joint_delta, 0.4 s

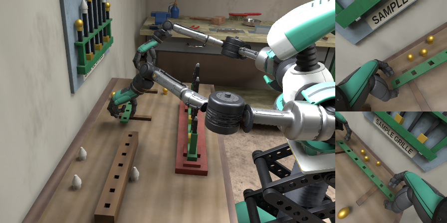R joints 101 56 -66 62 94 -70 -15, 684 -389 118, -2 11 -99, 94 33 2, 42, tips 15 18 124, 24 76 126, 6 75 125, -10 40 66, -21 39 59. L joints 110 10 -92 62 65 -64 63, 714 -33 58, 0 -13 -99, -100 -3 0, 42, tips 15 -19 124, 24 -75 126, 6 -76 125, -10 -40 66, -22 -39 60. Torso joints 130. Base. Camera 497 935 615, 5 -88 -48, -100 -8 5

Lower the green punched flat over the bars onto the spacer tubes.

R498448444389447591601499t500500500i500500500m500500500r500501499l500500500 L502501501503500496503499t500500500i500500500m500501500r500500501l500500500 B500500500
